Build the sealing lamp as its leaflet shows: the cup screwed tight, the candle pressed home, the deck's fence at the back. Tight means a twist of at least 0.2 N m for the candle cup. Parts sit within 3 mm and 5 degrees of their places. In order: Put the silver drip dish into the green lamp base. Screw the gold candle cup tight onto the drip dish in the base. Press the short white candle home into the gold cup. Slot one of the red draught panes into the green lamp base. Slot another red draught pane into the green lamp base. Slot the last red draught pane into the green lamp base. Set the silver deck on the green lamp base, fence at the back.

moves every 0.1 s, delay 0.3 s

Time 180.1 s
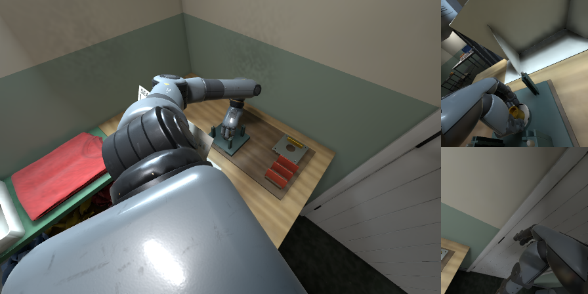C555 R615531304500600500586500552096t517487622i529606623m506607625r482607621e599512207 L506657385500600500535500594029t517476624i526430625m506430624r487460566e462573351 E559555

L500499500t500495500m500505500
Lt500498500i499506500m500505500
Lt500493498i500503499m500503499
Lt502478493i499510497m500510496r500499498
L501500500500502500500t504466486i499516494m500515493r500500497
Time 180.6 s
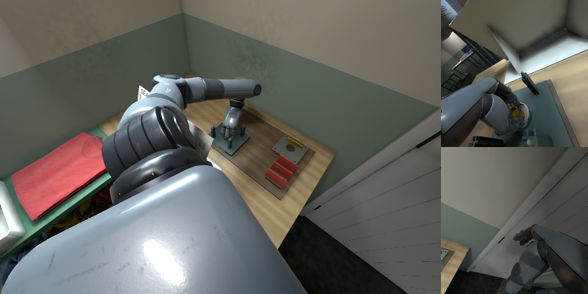C555 R615531304500600499586500552096t517487622i529606623m506607625r482607621e599512207 L507657385500600500535500594021t517473624i525436625m506435625r487460566e462573351 E559555

L501500500500513500500t503472489i499513495m500512494r500500497
L500499499500523500500i499514495m500514494r500500497
L500499499500528500500t503470488i499516494m500515493r500500497
L500500500500529500500t501467486i499518494m500516493r500500497
L501499499500529500500t500464484i499518493m500518492r500500497
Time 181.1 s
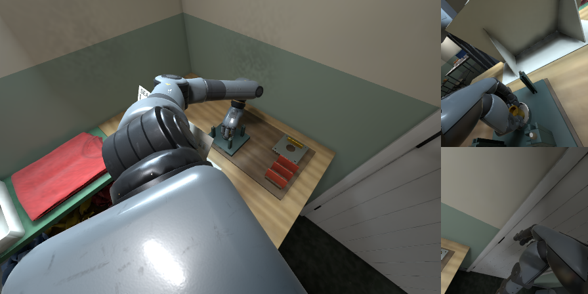C555 R615531304500600499586500552096t517487622i529606623m506607625r482607621e599512207 L507657385500600500551500586017t519470623i525436624m506436624r487460563e463573351 E559555

L501499499500528500500t499466484m500517492
L500500499500521500500t496468486m500516493r500499498
L500500500501514500500t493470487i499517494m500514494
L500499500501510500500t491472488i499516494m500513494r500499499
L500500500500508500500t491473489i499515495m500512495r500499499
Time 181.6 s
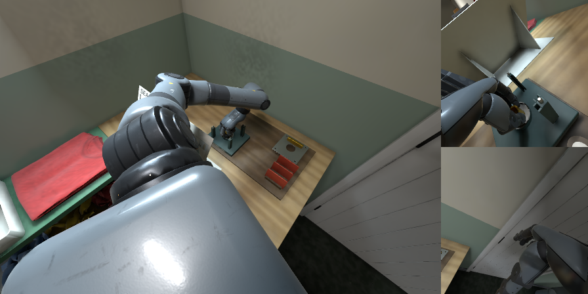C555 R615531304500600499586500552096t517487622i529606623m506607625r482607621e599512207 L507657385500600500584500554014t525468623i525437624m506437624r487460559e464572351 E559555

Lt490475490r500499499
L500500500501503500500t489476490i499514495m500511495r500499499
Lt488476490
Lt487477490
Lt494482494i499510497m500508497
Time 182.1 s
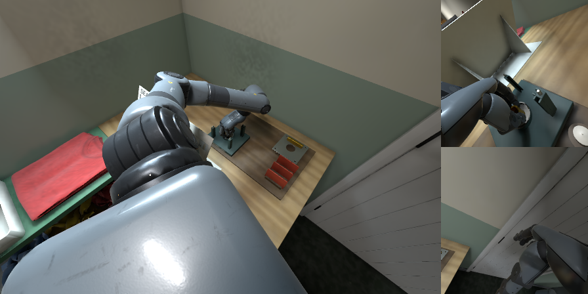C555 R615531304500600499586500552096t517487622i529606623m506607625r482607621e599512207 L507657385500600500591500542015t525468623i525437625m506437624r487458557e463572351 E559555

Lt496494498i500503499m500503499
Lt501500500i500499500m500500499
Lt501501500i500498500m500499500
Lt500502500i500498500m500498500
Lt499502500i500498500m500498500
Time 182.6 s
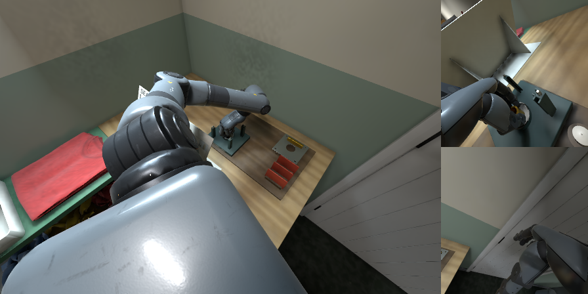C555 R615531304500600499586500552096t517487622i529606623m506607625r482607621e599512207 L507657385500600500591500542017t525470623i525436624m506436624r486457556e463572351 E559555

Lt498505500i500495500m500495500r500501502
Lt494506500m500495500r500501505
Lt494504500i500498500m500497500r500501505
L500499500t495501500r500501506
Lt497500500r500501505
